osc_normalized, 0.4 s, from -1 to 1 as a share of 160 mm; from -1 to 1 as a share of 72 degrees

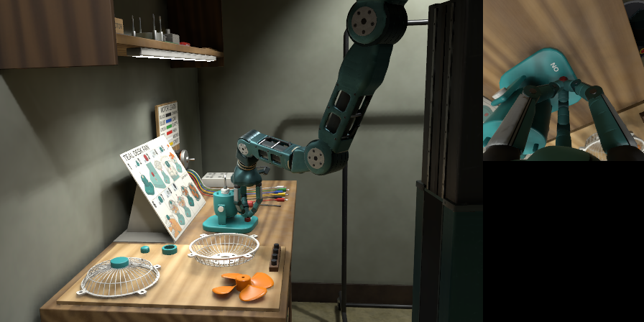R 378 -350 51, 0 -1 -100, -24 97 -1, 0, tips 0 -8 153, 7 4 153, -7 4 153. Base. Camera 383 1102 495, 1 -98 -19, -100 0 -3

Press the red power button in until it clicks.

[-0.001, 0.005, -0.060, 0.000, 0.000, 0.000, 1.00, 0.000, 0.018, -0.013, -0.023, -0.009, -0.016, 0.023, -0.009, -0.016, 0.000, 0.000, 0.000]
